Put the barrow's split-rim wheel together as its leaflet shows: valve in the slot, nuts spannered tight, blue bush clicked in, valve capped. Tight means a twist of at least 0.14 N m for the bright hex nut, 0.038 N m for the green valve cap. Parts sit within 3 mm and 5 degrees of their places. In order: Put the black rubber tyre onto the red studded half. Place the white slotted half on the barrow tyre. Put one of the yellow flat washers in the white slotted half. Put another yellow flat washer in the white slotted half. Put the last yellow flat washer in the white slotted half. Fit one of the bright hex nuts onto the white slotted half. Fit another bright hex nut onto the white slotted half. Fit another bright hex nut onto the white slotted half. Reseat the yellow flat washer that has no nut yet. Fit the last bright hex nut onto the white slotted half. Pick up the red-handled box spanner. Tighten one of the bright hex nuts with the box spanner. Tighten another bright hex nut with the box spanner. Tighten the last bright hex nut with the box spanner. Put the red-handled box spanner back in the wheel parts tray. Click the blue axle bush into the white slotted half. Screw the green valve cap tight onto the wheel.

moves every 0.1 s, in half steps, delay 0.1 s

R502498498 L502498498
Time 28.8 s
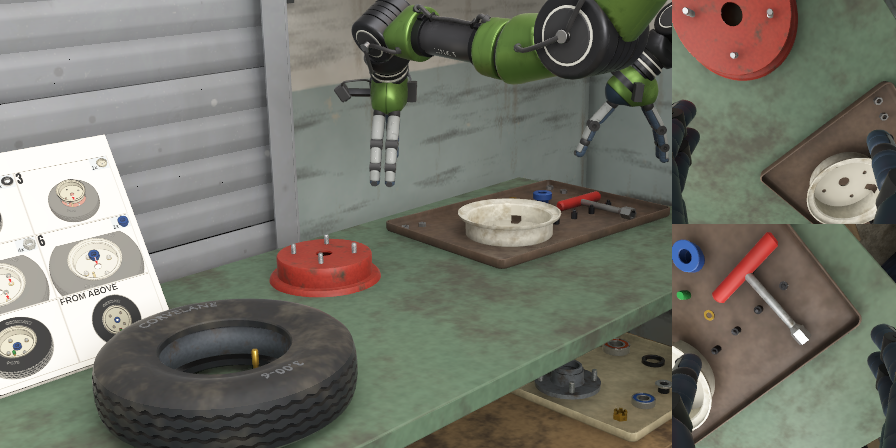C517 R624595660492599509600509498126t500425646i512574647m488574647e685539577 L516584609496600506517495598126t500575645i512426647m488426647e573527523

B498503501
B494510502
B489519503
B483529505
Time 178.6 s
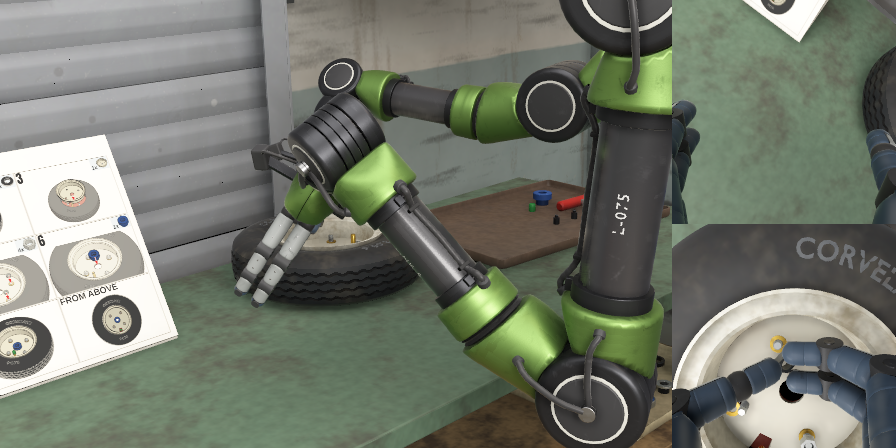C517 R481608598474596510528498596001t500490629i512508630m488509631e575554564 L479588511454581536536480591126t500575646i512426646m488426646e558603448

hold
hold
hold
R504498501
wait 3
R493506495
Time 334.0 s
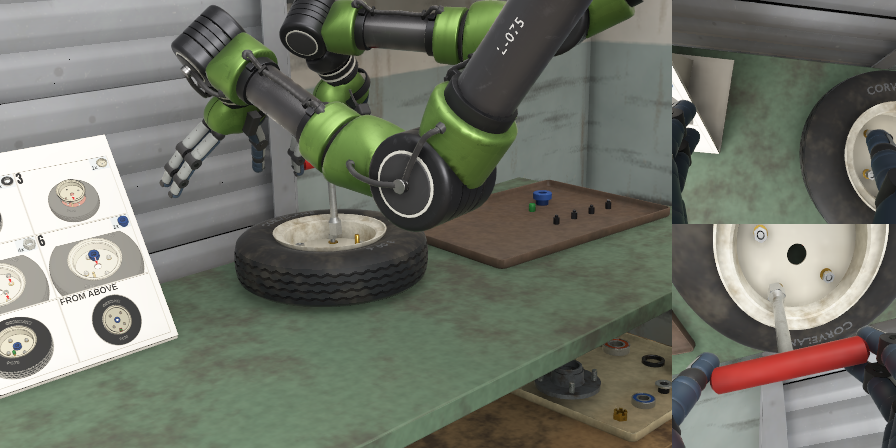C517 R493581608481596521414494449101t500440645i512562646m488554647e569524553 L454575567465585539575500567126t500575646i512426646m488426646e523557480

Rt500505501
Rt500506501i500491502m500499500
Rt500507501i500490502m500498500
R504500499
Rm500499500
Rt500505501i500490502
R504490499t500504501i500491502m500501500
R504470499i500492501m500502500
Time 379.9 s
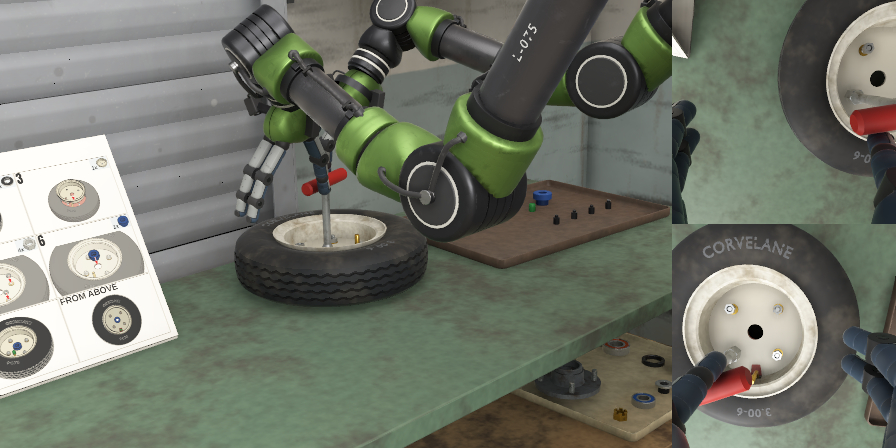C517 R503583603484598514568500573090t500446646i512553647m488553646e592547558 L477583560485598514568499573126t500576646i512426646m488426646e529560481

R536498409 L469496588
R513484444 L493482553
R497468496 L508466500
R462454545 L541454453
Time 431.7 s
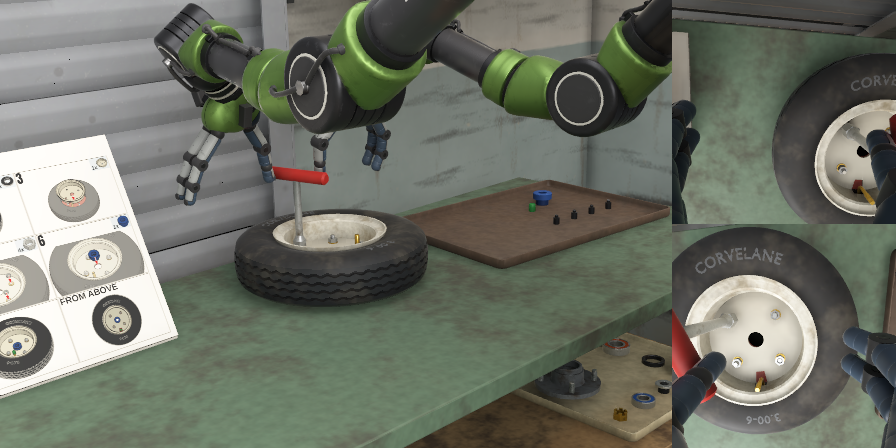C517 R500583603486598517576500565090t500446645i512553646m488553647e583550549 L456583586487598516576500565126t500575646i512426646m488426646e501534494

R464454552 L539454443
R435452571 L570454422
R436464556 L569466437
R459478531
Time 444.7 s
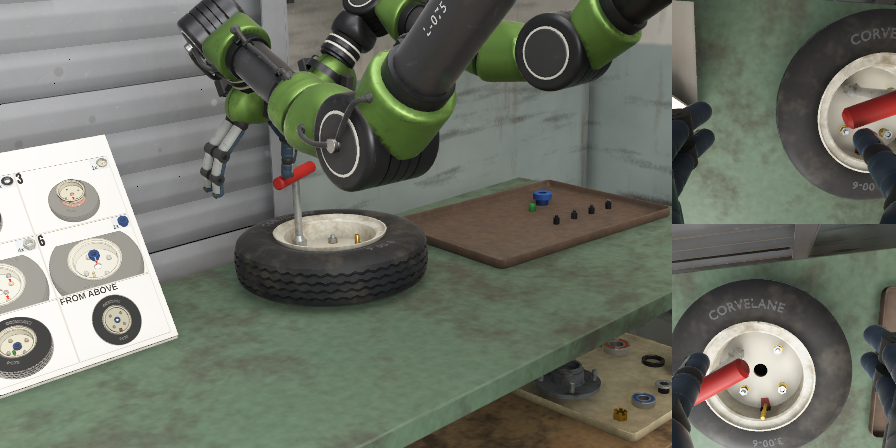C517 R492577616486598517576500565124t500428646i512570647m488570647e574536559 L466577574485598516579502561107t500563646i512438647m488439647e509548485

R644492513519506512500t500499500 L553492567487586546500t500489500i500511500m500511500
R658498514519508514500t500502500 L554494574482594551500t500489500i500511500m500511500
R660498514519508514500t500502500 L555496576477596554500t500489500i500511500m500511500
R660500512519508514500 L552506573473594555500t500489500i500512500m500512500
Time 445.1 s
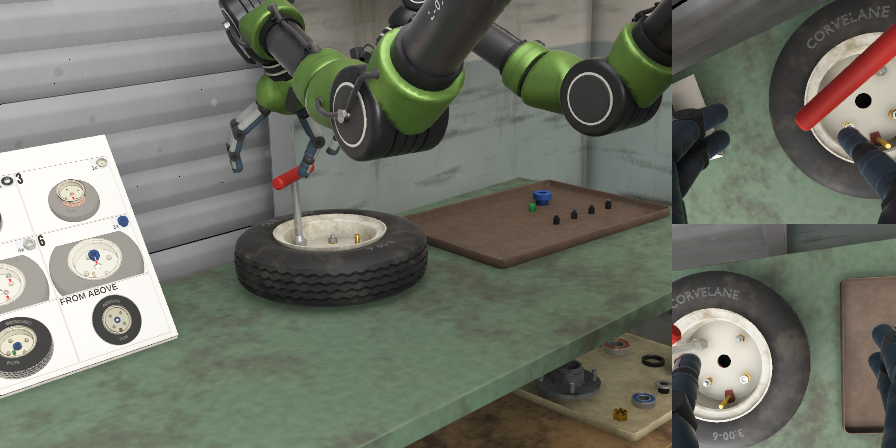C517 R513575619479594527579500562126t500425646i512574647m488574646e588551553 L473576584470593519594527520082t500550646i512451647m488452647e512542494

R658498512519506514500 L549518567469592556500t500489500i500512500m500512500
R651500511519506514500 L539532551471576547500t500489500i500512500m500512500
R637498510517506513500 L525540532480552533500t500496500i500502500m500502500
R614500507514506509500 L513534512490528519500t500489498i500508499m500508499
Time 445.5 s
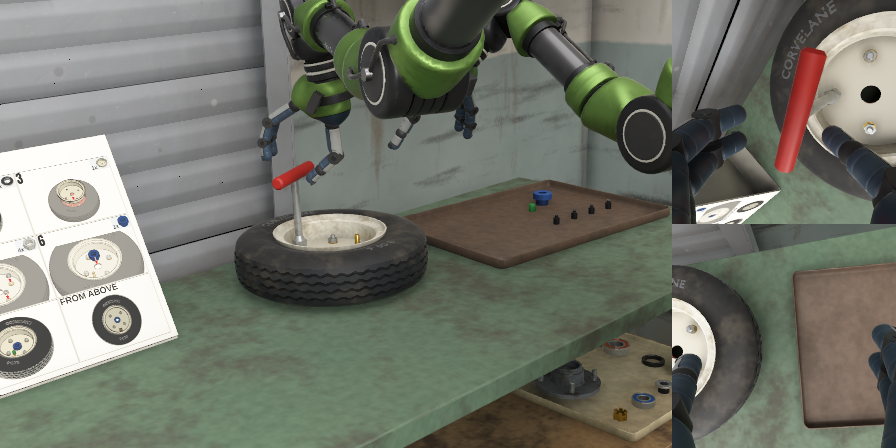C517 R537575622472589538581500559126t500425646i512574647m488574646e605562545 L480579595454586523581552471056t500537646i512465647m488465647e520534505

R587498504512504508500 L502522502t500496500i500504500m500504500
R556498503 Lt500490498i500508499m500508499
R531498500 L499502496t500479494i500518496m500518496
L499498496500500500500t500494499i500505499m500505499
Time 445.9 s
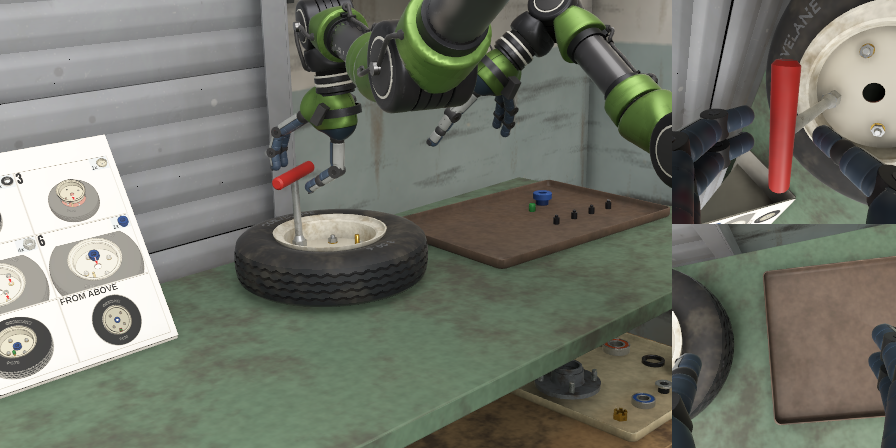C517 R551575623469585543582500557126t500425646i512574647m488574646e614567539 L480583596451584525575555463042t500529645i512470646m488471646e522532507

Lt500505502i500497501m500497501
hold
hold
hold
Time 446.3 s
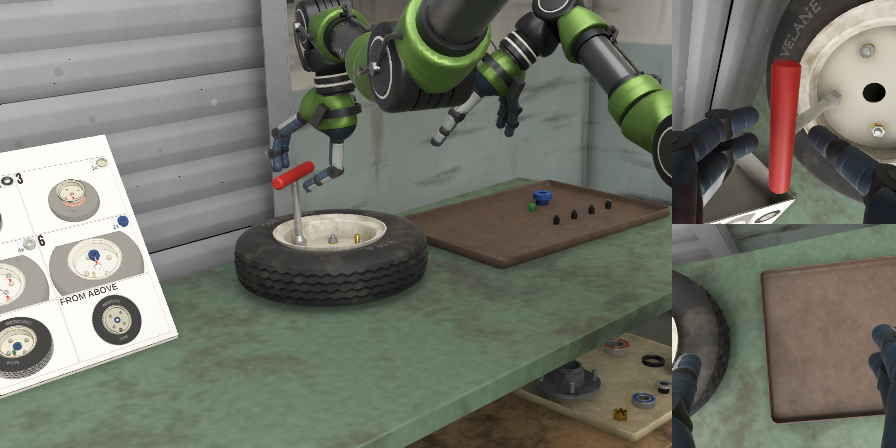C517 R552575624470585543582500557126t500425646i512574647m488574646e615567538 L480583596451584525575555462040t500529645i512471646m488472646e522532507

hold
R497498496
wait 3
L497498495500496500500t500494500i500505500m500505500
R499498496 L495498495500492500500
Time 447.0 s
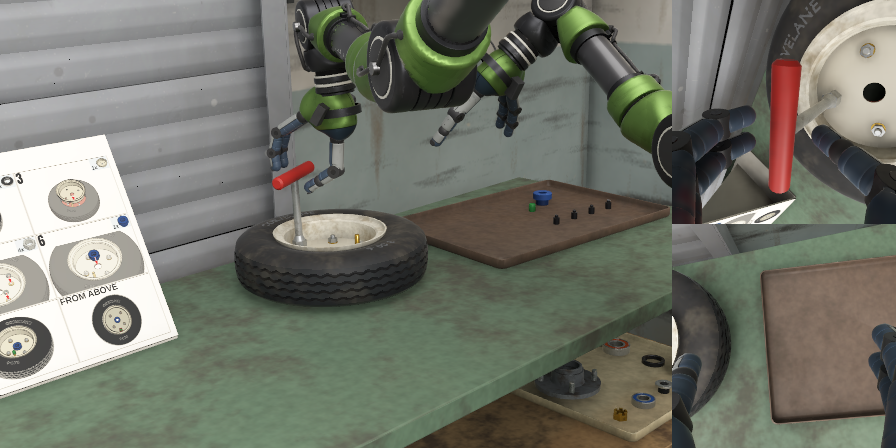C517 R552575623470585543582500557126t500425646i512574647m488574646e615567538 L480583596451584525575555462043t500530646i512470647m488471647e522532507

L495498497500492500500i500505500m500505500
Lt500494500i500505500m500505500
Lt500494500i500505500m500505500
L501498496t500494500i500505500m500505500
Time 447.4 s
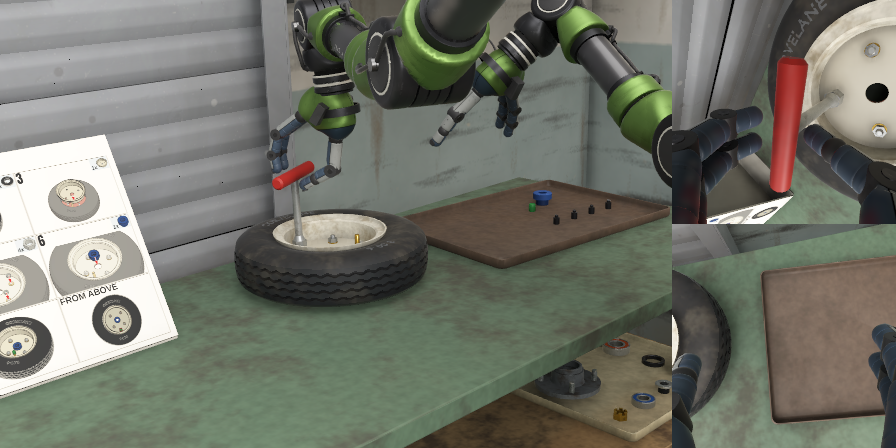C517 R552575623470585543582500557126t500425646i512574647m488574646e615567538 L480583596450584523576555465030t500523646i512476647m488477647e522531507

Lt500494500i500505500m500505500
Lt500494500i500505500m500505500
Lt500494500i500505500m500505500
Lt500494500i500505500m500505500
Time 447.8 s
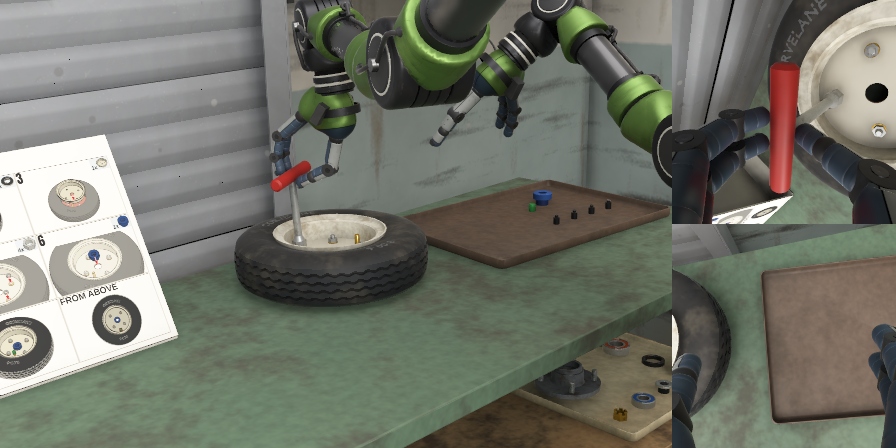C517 R552575623470585543582500557126t500425646i512574647m488574646e615567538 L480583596450584523576555465018t500516646i512481647m488482647e522531507

Lt500495498i500504499m500503499
Lt500486493i500512496m500511496
Lt500477487i500519492m500518492
Lt500474486i500521491m500521491
Li500522491m500521491
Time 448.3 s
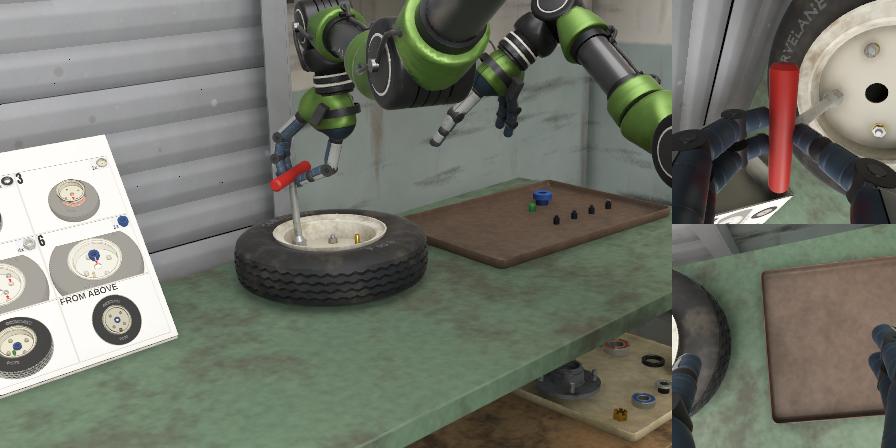C517 R552575623470585543582500557126t500425646i512574647m488574646e615567538 L480583596450584522576555465013t500513645i512483647m488484646e522532507

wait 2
L501492496
L501488496
L501478496
L501470496500498498500
L503454495499490496500
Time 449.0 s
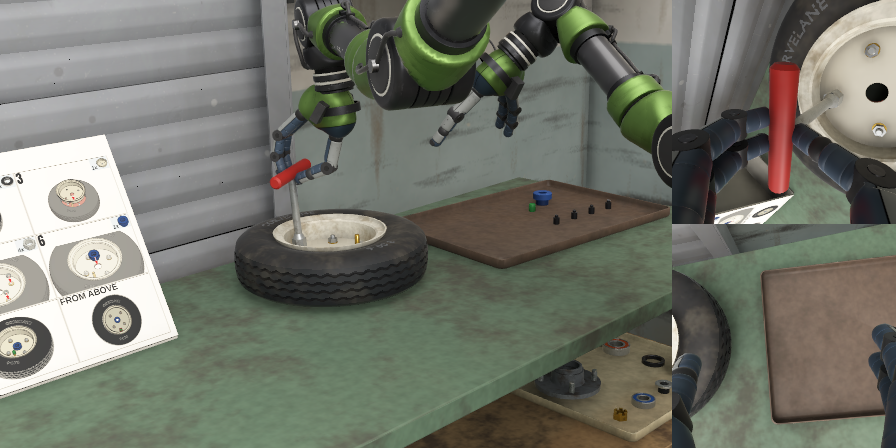C517 R552575623470585543582500557126t500425646i512574647m488574646e615567538 L480582596450584523576555465013t500513645i512483647m488484646e522532507

L511442496499474494500
L536444495498444492500
L562454491498416490500
L583474487497394495500
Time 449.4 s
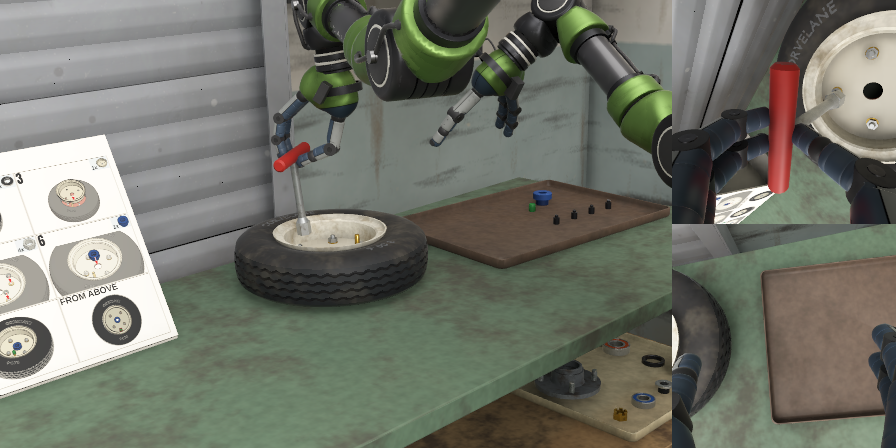C517 R552575623470585543582500557126t500425646i512574647m488574646e615567538 L481574596450585516581553475013t500513645i512483647m488484646e522529509

L591486487498388500500
L585494486497398507500
L571494487500418508500
L547496490499446506500
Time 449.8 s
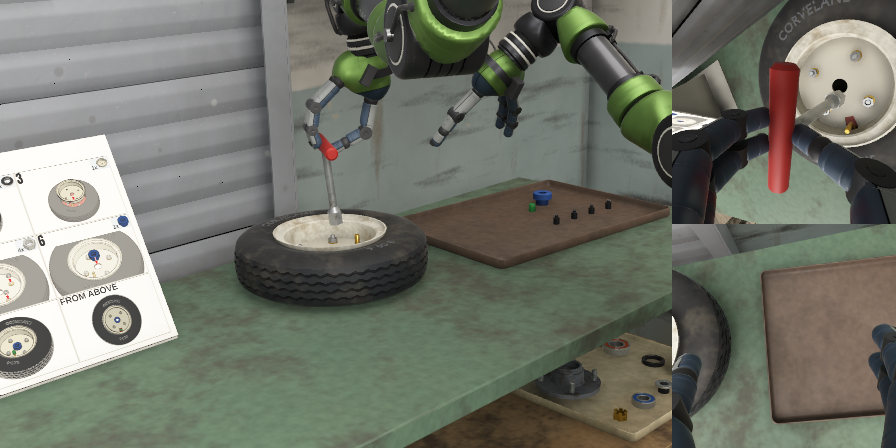C517 R552575623470585543582500557126t500425646i512574647m488574646e615567538 L494571594450586485583552523013t500513645i512483647m488484646e527524514

L523496491501472504500
hold
hold
hold
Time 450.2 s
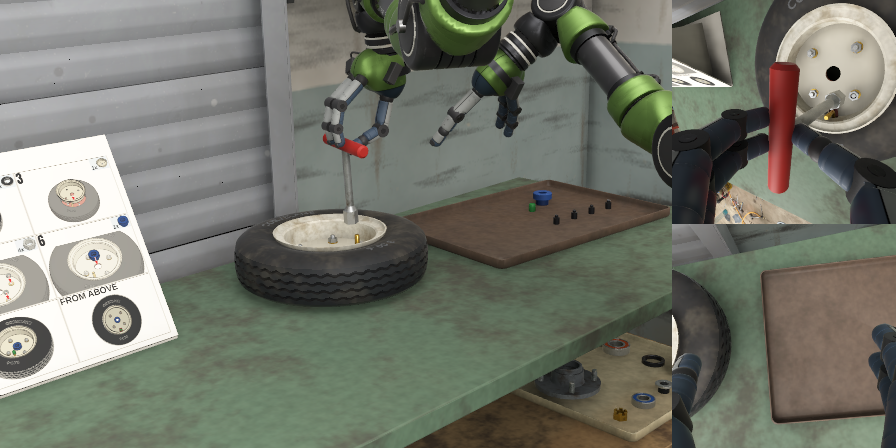C517 R552575623470585543582500557126t500425646i512574647m488574646e615567538 L500571593453584474574554541013t500513645i512483647m488484646e530522515

hold
L507502496498530502500
L514508497497558505500
L518512498495584507500
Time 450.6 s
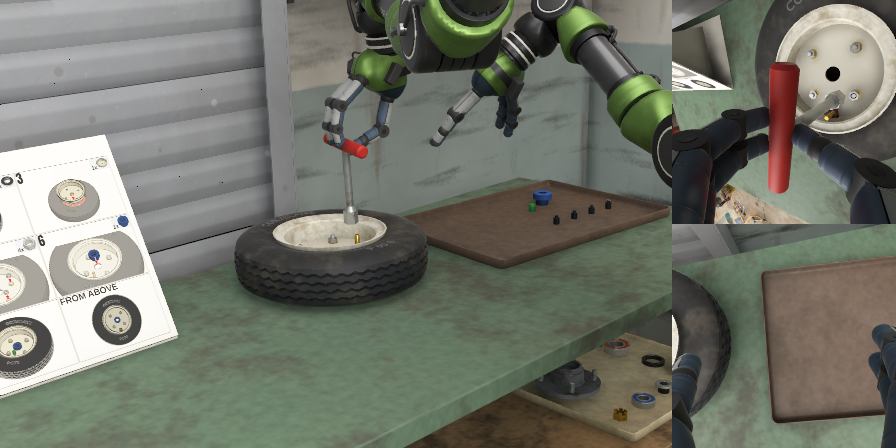C517 R552575623470585543582500557126t500425646i512574647m488574646e615567538 L500571593450584477576555536013t500513645i512483647m488484646e531523515

L520514498495592507500
L520514498495594507500
L520514498495594507500t500476488i500522490
L518514498495594507500
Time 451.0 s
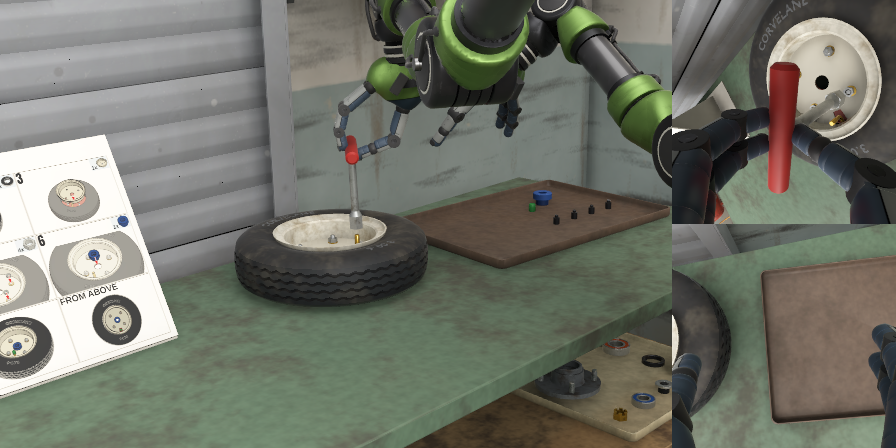C517 R552575623470585543582500557126t500425646i512574647m488574646e615567538 L503573594442581502581558494013t500513645i512483647m488484646e534532510

L516516499495590507500
L512518498497566505500
L508520498498538502500
L504516497
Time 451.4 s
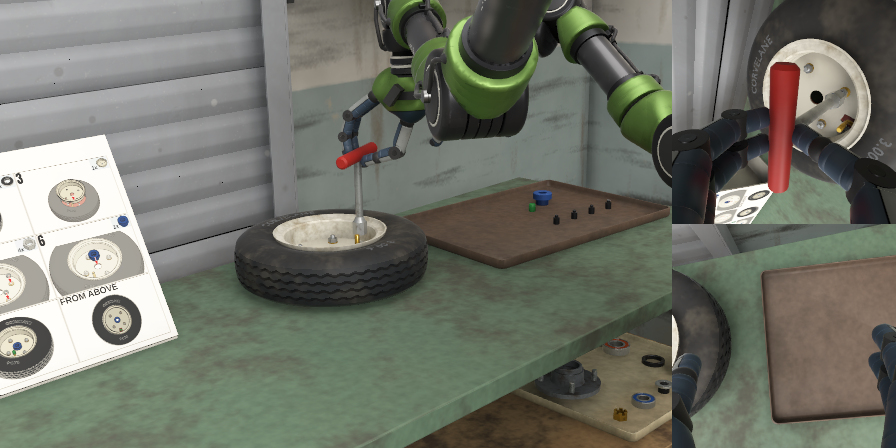C517 R552575623470585543582500557126t500425646i512574647m488574646e615567538 L506576595446580527568560459013t500513645i512483647m488484646e536540504

hold
hold
hold
hold
L500498498
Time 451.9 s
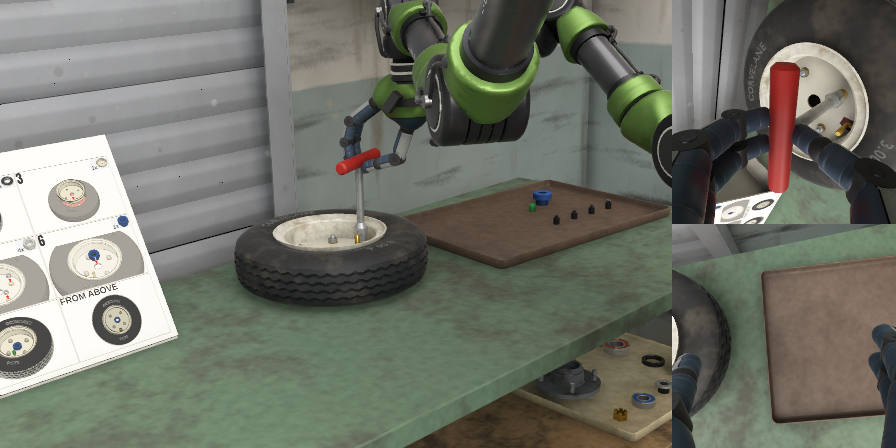C517 R552575623470585543582500557126t500425646i512574647m488574646e615567538 L506578595447580528567560456013t500513645i512483647m488484646e536542503

L498500498
L498504498
L497506496
L499508496
L499508496
